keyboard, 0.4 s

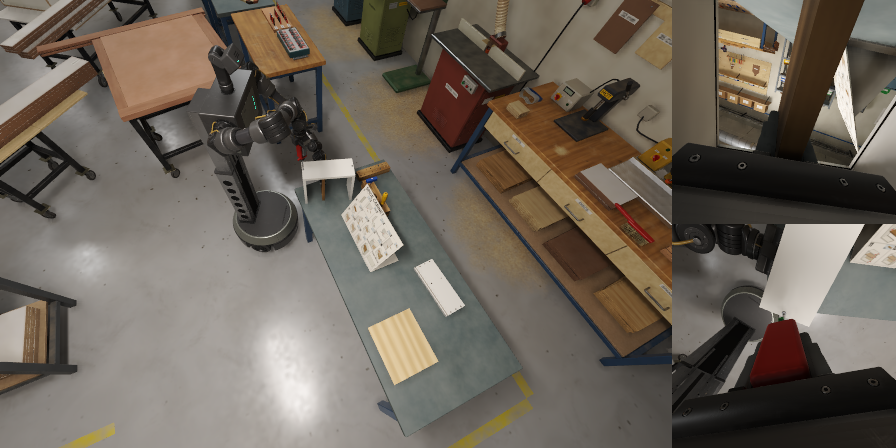R -146 1154 1071, -1 100 0, 68 1 -73, 42. L -33 1439 1080, 12 0 -99, 99 0 12, 16. Base. Camera 1575, 3 88 48, 100 -4 0

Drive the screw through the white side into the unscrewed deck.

R> f2 x10 L> x16
